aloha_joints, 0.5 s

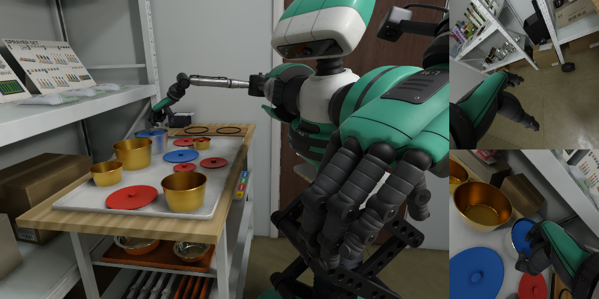R joints 107 101 -91 100 74 -63 25, 460 -576 125, 0 -2 -100, 92 -39 1, 15, tips 17 26 106, 17 68 108, 7 43 74, -10 40 66, -21 40 59. L joints -16 70 74 120 87 -103 11, 350 459 268, 0 0 -100, -100 0 0, 96, tips 15 12 123, 21 -106 124, 4 -106 125, -13 -107 122, -28 -104 102. Torso joints 209. Base. Camera 528 629 414, -26 -91 -32, -96 29 -4
[-0.275, 1.217, 1.284, 2.095, 1.515, -1.798, 0.187, 1.00, 0.015, 0.012, 0.123, 0.021, -0.106, 0.124, 0.004, -0.106, 0.125, -0.013, -0.107, 0.122, -0.028, -0.104, 0.102, 1.871, 1.760, -1.583, 1.749, 1.294, -1.092, 0.433, 0.15, 0.017, 0.026, 0.106, 0.017, 0.068, 0.108, 0.007, 0.043, 0.074, -0.010, 0.040, 0.066, -0.021, 0.040, 0.059, 0.209, 0.000, 0.000, 0.000]

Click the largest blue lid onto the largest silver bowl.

[-0.279, 1.213, 1.278, 2.098, 1.510, -1.792, 0.187, 1.00, 0.015, 0.012, 0.123, 0.021, -0.106, 0.124, 0.004, -0.106, 0.125, -0.013, -0.107, 0.122, -0.028, -0.104, 0.102, 1.831, 1.969, -1.746, 2.123, 1.087, -0.978, 0.692, 0.16, 0.017, 0.026, 0.106, 0.017, 0.068, 0.108, 0.007, 0.043, 0.074, -0.010, 0.040, 0.065, -0.021, 0.040, 0.059, 0.211, 0.000, 0.000, 0.000]
